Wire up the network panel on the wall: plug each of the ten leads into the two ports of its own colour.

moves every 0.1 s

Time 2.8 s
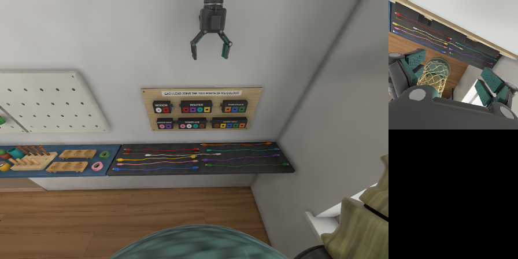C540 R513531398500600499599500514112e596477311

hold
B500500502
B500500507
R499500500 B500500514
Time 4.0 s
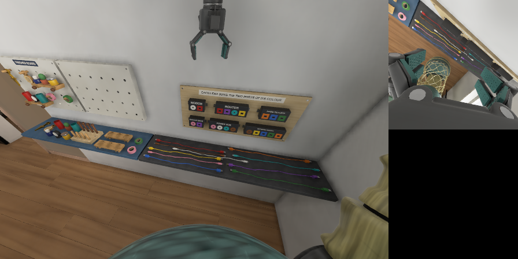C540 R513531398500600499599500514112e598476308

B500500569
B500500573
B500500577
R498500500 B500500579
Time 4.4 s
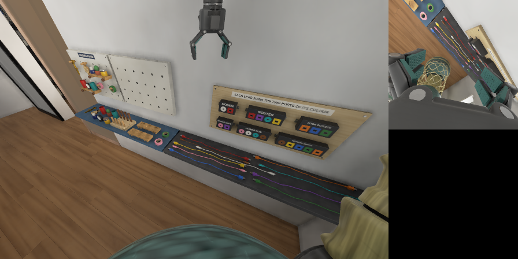C540 R513531398500600499599500514112e598476308

B500500580
R499499499 B500500582
B500500585
B500500584
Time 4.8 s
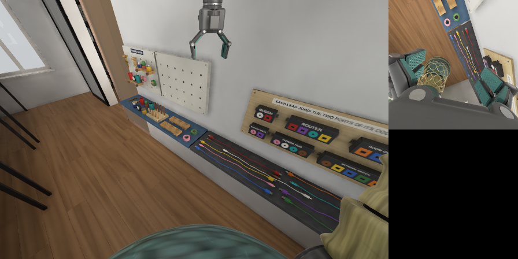C540 R512531398500600499599500514112e598476308

B500500585
B500500583
B500500581
B500500579
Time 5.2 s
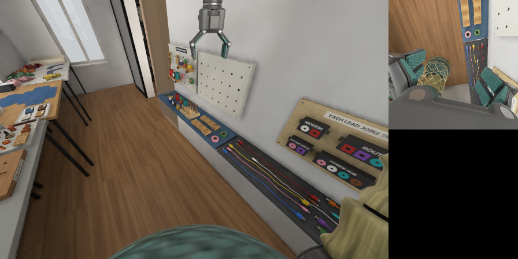C540 R512531398500600499599500514112e598476308

B500500577
B500500574
B500500570
B500500565
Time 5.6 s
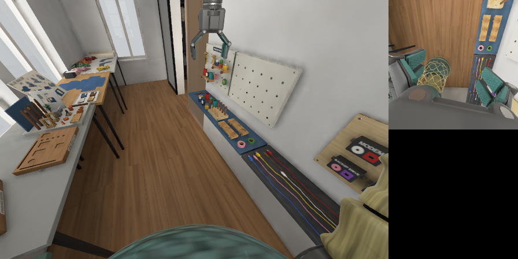C540 R512531398500600499599500514112e597476308

B500500560
R501500499 B500500556
B500500551
B500500544
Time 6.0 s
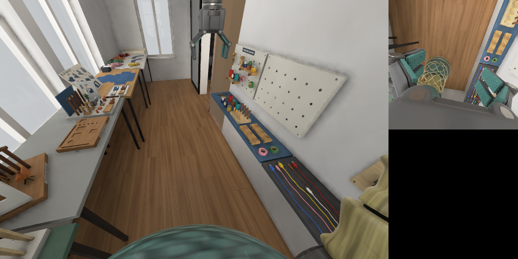C540 R513531398500600499599500514112e597476309

B500500538
R501499499 B500500532
B500500524
R501500500 B500500517
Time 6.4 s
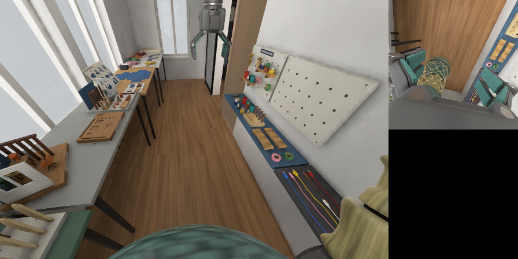C540 R513531398500600499599500514112e596476310

R502500500 B500500510
hold
hold
hold
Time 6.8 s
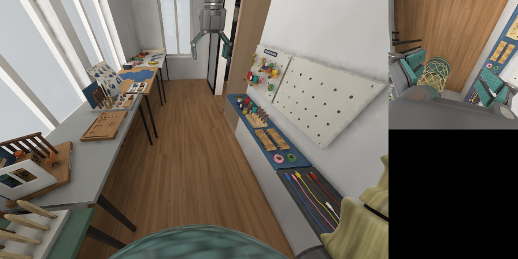C540 R513531398500600499599500514112e595476311

B504500500
B513500500
B525500500
B536500500
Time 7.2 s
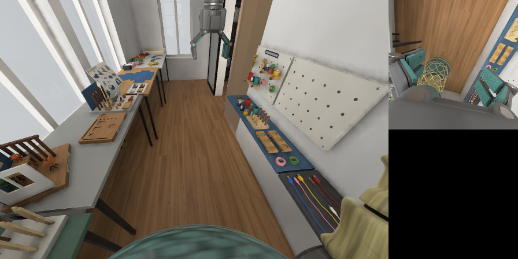C540 R513531398500600500599500514112e596476309

B545500501
B553500501
B560500500
B563500500
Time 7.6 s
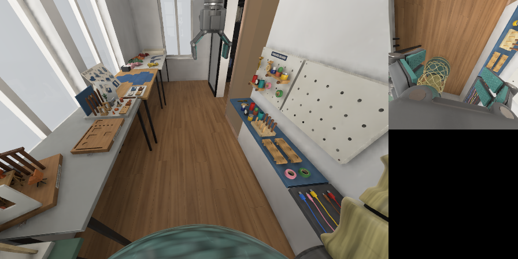C540 R513531398500600500599500514112e596476311

B564500501
B563500501
B560500501
B554500501
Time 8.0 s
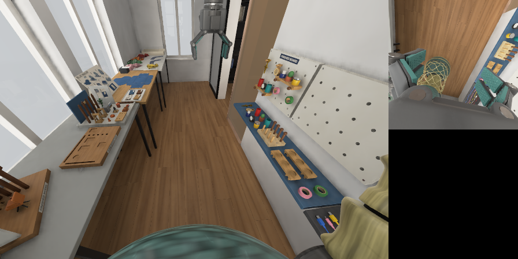C540 R513531398500600499599500514112e596476307

B547500500
B536500500
B526500500
B515500500
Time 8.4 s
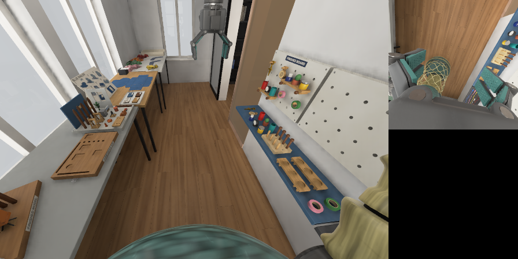C540 R513531398500600499599500514112e596476309

B504500499
B500500495
B499500488
B499500480
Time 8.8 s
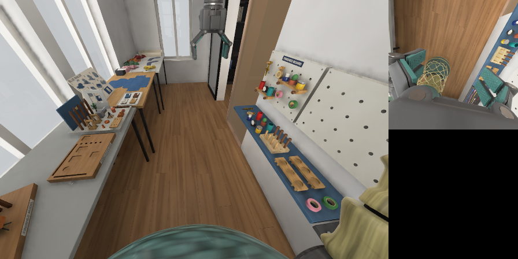C540 R513531398500600499599500514112e595476311

R501501501 B500500473
B500500467
R501499499 B499500462
B499500456
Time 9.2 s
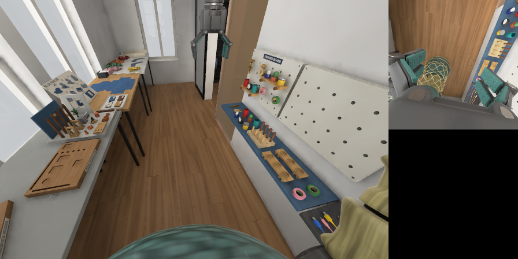C540 R514531398500600499599500514112e594476312

B500500450
B500500445
R500500500 B500500439
B500500436
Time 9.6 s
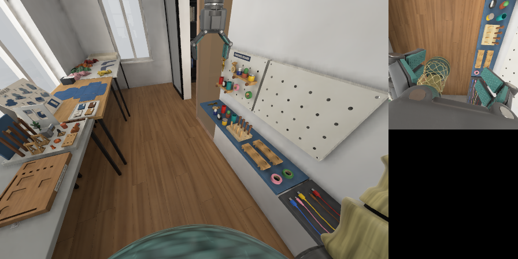C540 R514531398500600499599500514112e593477313

R501499499 B500500431
B500500427
B500500423
B500500421
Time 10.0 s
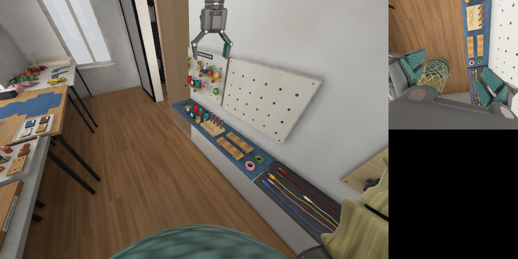C540 R514531398500600499599500514112e596477310

B500500419
B500500418
B500500415
B500500415
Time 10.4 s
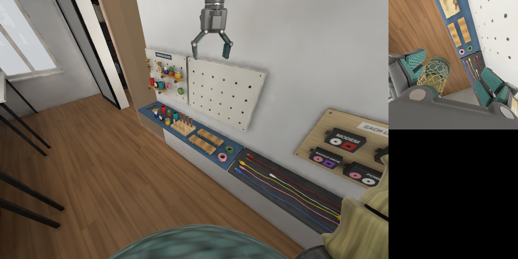C540 R514531398500600499599500514112e596477310

B500500415
B500500415
B500500416
B500500417
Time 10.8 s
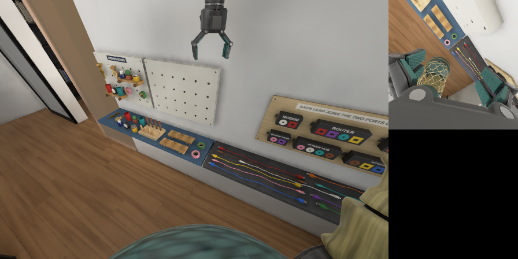C540 R514531398500600499599500514112e593477313

B500500420
B500500422
B500500424
B500500428
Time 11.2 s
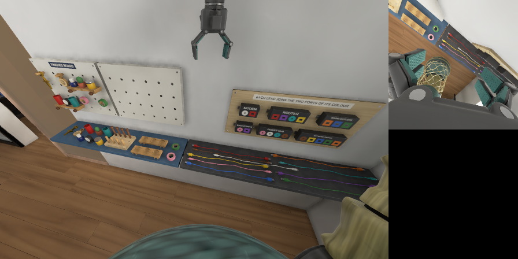C540 R514531398500600499599500514112e593477313

B500500433
B500500436
B500500441
B500500446
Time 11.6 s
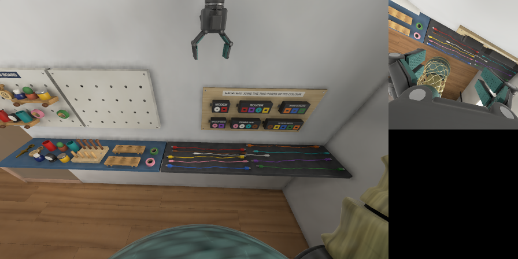C540 R514531398500600499599500514112e594477312

R499500500 B500500452
R498500500 B500500457
B500500463
B500500469
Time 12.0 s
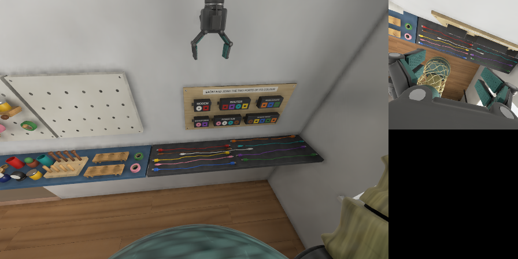C540 R514531398500600499599500514112e596477310

R498500500 B500500476
B500500482
R497500500 B500500489
hold
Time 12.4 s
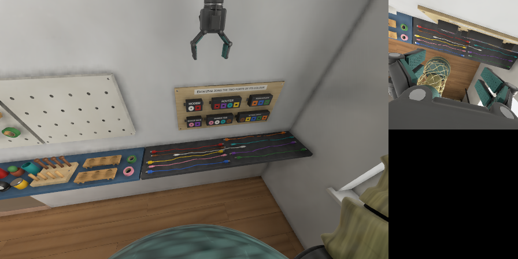C540 R513531398500600499599500514112e595476311

hold
hold
hold
R502500499
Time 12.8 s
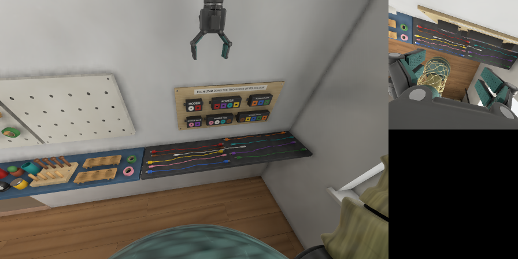C540 R513531398500600499599500514112e595476310

R504500499
R507500499500501500500
R510501498e512504498
R514501497501501500500e517507498
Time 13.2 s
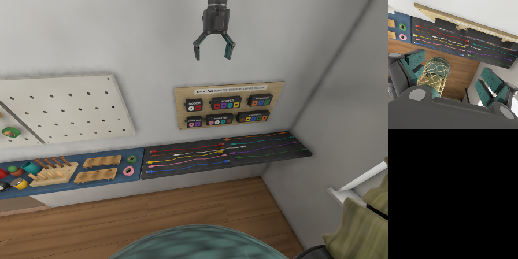C540 R516532398500600499599500513112e598477310

R517501497501501500500e520507496
R519501496501502501500e521507495
R522502494501502501500e524509494
R524503494501502500500e526511493
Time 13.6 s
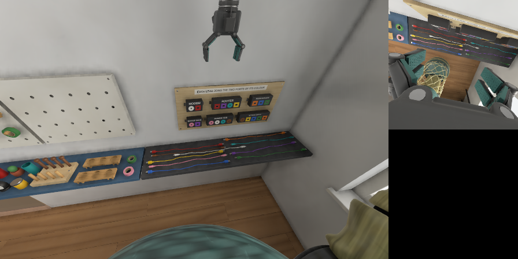C540 R526533396499600501599501510112e608481308

R526504494501502500500e527512493
R527505493502503500500e529513492
R528505492502503500500e531515490
R530506491502503501500e532518490
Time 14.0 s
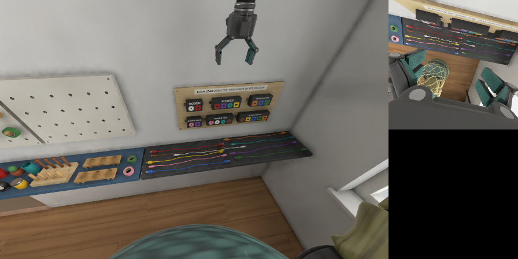C540 R538535393499600505600501506112e621486304

R530507491502502501500e533520489
R530508490502503501500e533521489
R530508489503503501500e533523488
R530509488503503501500e533525487
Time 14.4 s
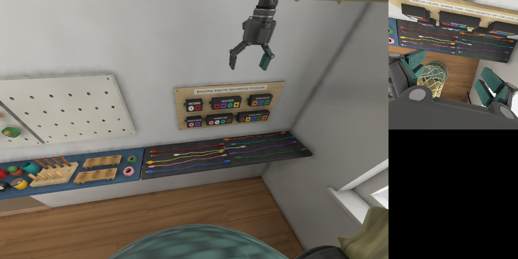C540 R552539388497600509600503502112e636496299

R529510488503503501500e532526487
R528511489503503501500e531527487
R528511488503503501500e531530486
R526511487504504501500e529531485
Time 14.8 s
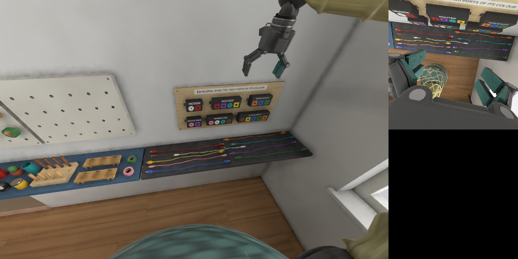C540 R564544383495599514600505497112e650508293

R525511487504504501500e528531485
R523512487504503502500e526531485
R522512488504503502500e524532485
R521512488504504502500e521532486
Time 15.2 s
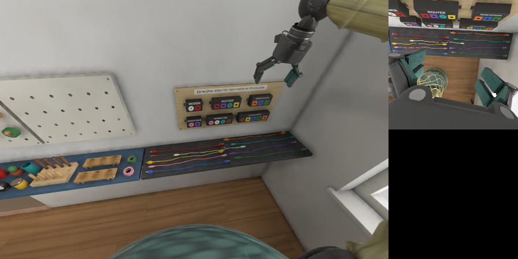C540 R575549378493597521599509492112e661522286

R518511488504504502500e520533487
R516511488504503501500e518531487
R515511489504503501500e515529488
R514510490504503502500e514528487
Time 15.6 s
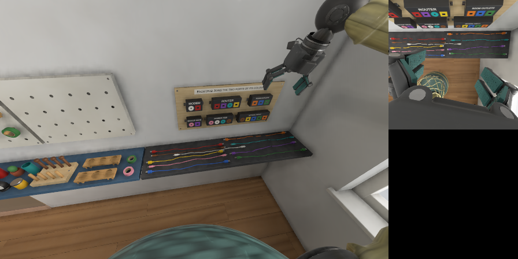C540 R582554373492596528599512488112e670536281

R512510491503503502500e512526489
R511509491503503501500e510525491
R509508492503502501500
R507506493503502501500
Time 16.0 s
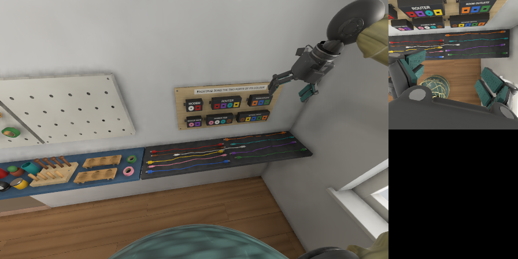C540 R587558369491594533598515485112e674548276

R506505494502502501500
R505505495502502501500
R504505496
R503503496501501501500
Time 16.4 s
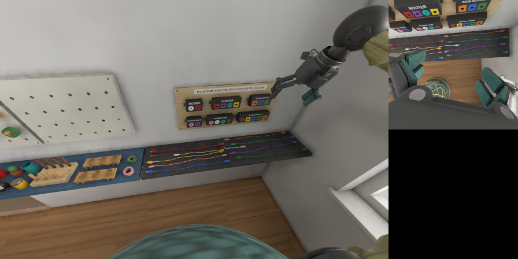C540 R589560367490593536597517483112e677554273

R501501498
R500500499
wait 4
R498499499
hold
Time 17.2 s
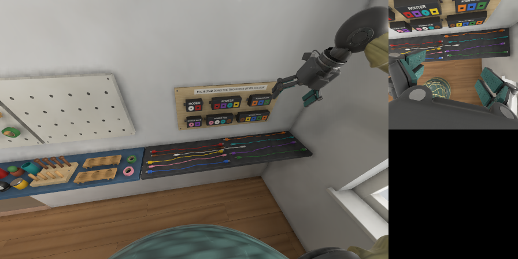C540 R590560367490593536597517483112e677556273

hold
hold
R498507502500497499493
R497515503500492499478e501512503
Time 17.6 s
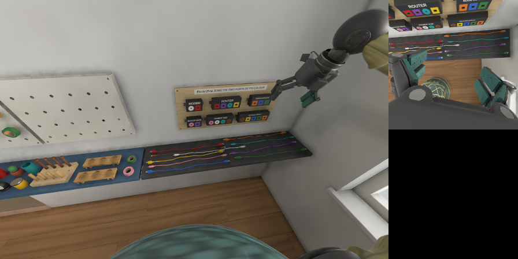C540 R589562367489593536598517486101e677556273

R497524505499487499500e502519504
R497531506498484498482e502519504
R496532506498483498500e502512500
R495532506498482498479e501508500
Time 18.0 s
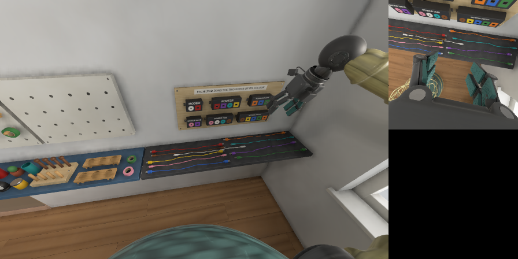C540 R588575370484594530599514509071e678563274

R496530506499481498500
R496531506498481498480
R497529506498482498500
R496529505499482498493
